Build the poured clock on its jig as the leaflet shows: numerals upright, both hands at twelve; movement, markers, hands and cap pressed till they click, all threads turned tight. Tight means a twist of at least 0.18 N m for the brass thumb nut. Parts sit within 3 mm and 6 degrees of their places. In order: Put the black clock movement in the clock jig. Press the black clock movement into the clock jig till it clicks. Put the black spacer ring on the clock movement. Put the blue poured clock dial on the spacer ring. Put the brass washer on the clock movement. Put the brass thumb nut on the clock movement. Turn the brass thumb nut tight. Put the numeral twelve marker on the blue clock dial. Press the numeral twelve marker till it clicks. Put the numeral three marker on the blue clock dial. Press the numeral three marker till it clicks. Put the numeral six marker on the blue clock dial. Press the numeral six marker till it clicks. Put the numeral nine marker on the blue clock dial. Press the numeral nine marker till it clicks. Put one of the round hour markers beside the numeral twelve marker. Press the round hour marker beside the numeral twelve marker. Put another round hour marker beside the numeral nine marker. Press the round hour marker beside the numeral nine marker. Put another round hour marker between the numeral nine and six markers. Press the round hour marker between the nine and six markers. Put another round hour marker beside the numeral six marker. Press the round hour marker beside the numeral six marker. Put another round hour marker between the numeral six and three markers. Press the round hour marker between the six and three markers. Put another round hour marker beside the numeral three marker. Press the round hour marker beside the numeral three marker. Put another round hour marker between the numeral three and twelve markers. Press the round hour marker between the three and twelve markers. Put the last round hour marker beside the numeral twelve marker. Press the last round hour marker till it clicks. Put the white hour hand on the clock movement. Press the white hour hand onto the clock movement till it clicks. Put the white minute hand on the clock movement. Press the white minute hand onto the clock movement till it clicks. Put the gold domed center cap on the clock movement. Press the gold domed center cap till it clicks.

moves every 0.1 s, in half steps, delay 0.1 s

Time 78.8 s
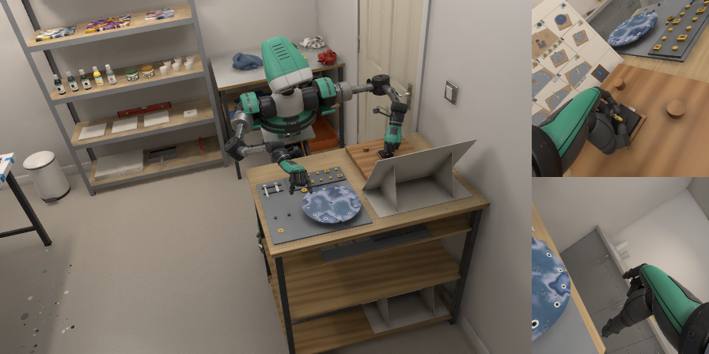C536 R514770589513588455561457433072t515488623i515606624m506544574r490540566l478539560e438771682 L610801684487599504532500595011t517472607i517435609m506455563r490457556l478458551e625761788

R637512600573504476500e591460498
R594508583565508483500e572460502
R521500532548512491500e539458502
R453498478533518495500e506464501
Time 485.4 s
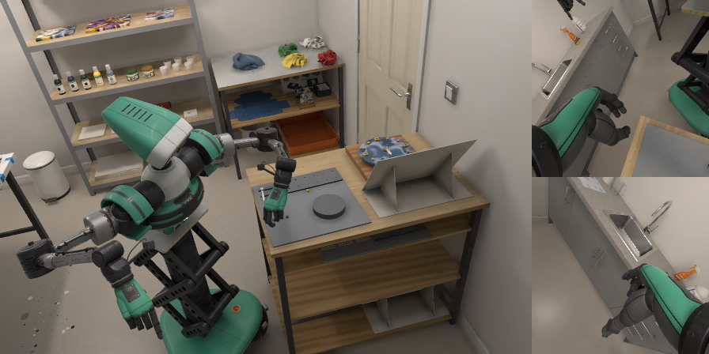C536 R394742426499600499562500422070t515488623i516602625m506544574r490540566l478539560e303720472 L475776552500600500551500586024t515473624i524434625m506434625r490460566l479461560e473747653

L470464392
L470464392497496499500e524490397
L471464394e518482397
L471464394497496499500
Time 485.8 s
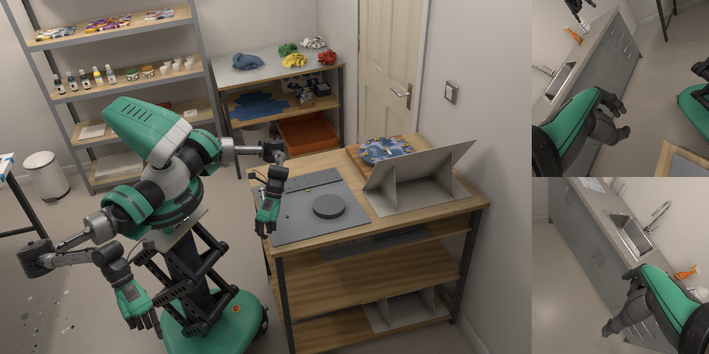C536 R394742426499600500562500422070t515488623i516602625m506544574r490540566l478539560e303720472 L468769530500600500549500587024t515473624i524434625m506434625r490460566l479461560e480748631

L471466394
L473464393497496499500
L473464393
L471466394498496501500
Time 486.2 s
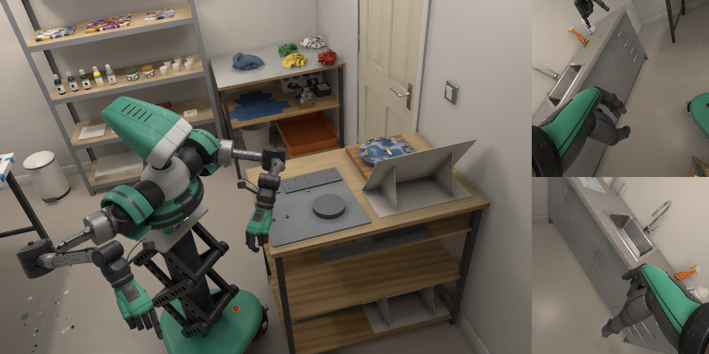C536 R394742426499600499562500422070t515488623i516602625m506544574r490540566l478539560e303720472 L462761507500600500547500588024t515473624i524434625m506434625r490460566l479461560e480743608

L472466398e472458404
L476470411497498499500e468462418
L483476430497498499500
L491486461
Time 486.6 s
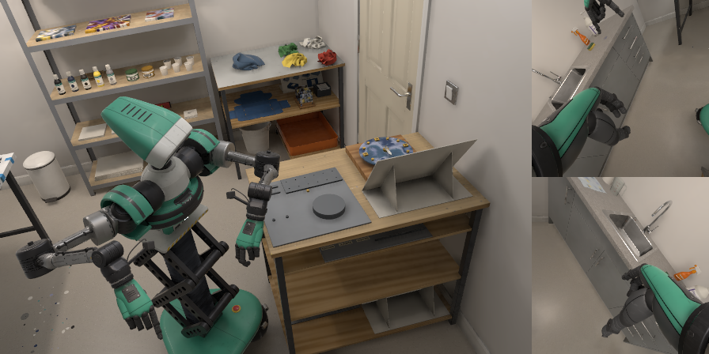C536 R394742426499600500562500422070t515488623i516602625m506544574r490540566l478539560e303720472 L455755487500600501546499589024t515473624i524434625m506434625r490460566l479461560e474735588

hold
hold
L503500501
B499499500
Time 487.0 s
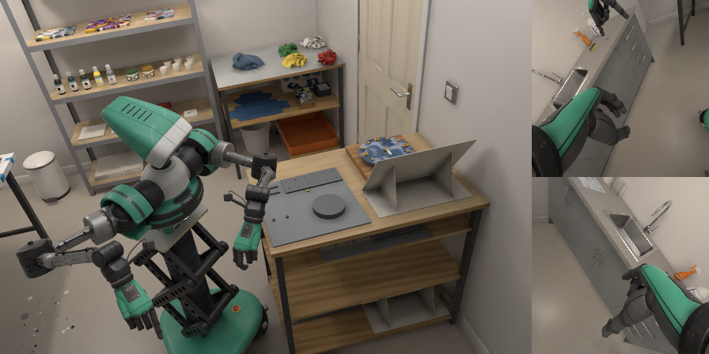C536 R394742426499600500562500422070t515488623i516602625m506544574r490540566l478539560e303720472 L455754484500600500545500589024t515473624i524434625m506434625r490460566l479461560e472734583

B495495498
B488488494
B481482490
B478479489
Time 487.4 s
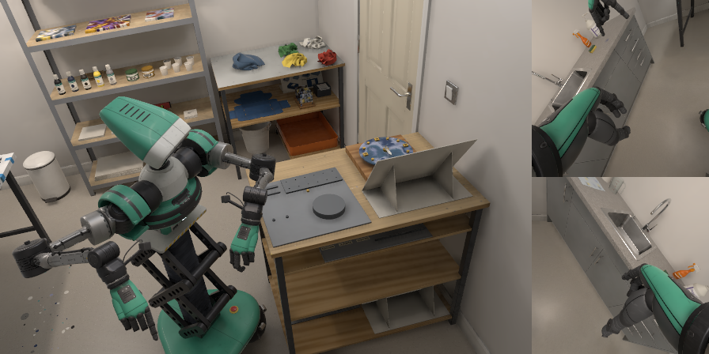C536 R389742425499600499561500421070t515488623i516602625m506544574r490540566l478539560e299720472 L451754482499600500546501589024t515473624i524434625m506434625r490460566l479461560e468734582

B480481490
B487488494
B494497498
B496504501
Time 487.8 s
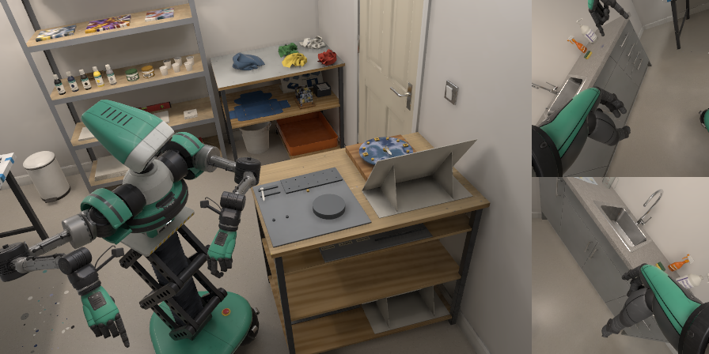C536 R373742422500600500559500419070t515488623i516602625m506544574r490540566l478539560e285720472 L436753478501600500548500588024t515473624i524434625m506434625r490460566l479461560e458734577

B493510503
B488516505
B483522507
B478527509
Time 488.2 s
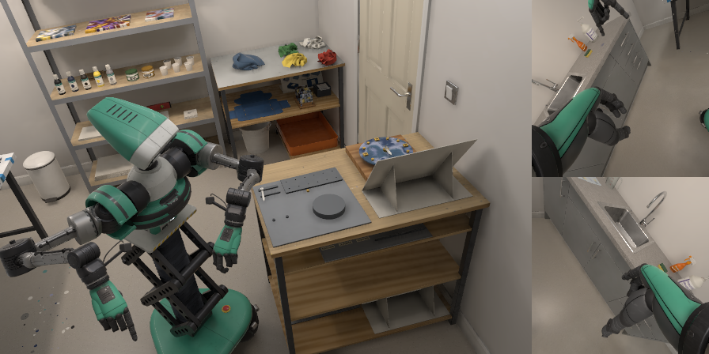C536 R377743430499600500560500420070t515488623i516602625m506544574r490540566l478539560e286720479 L438754487500600500547500588024t515473624i524434625m506434625r490460566l479461560e457734586

B475532511
B472536512
B469540513
B466543514
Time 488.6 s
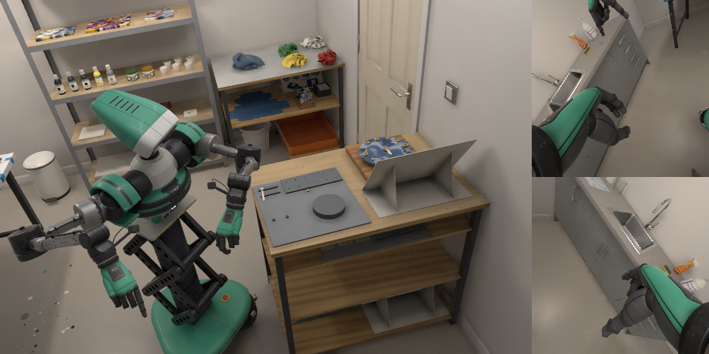C536 R380742447499600500563500422070t515488623i516602625m506544574r490540566l478539560e287720491 L440754505500600500544500590024t515473624i524434625m506434625r490460566l479461560e456734602

B464545515
B463546516
B462547516
B462548516
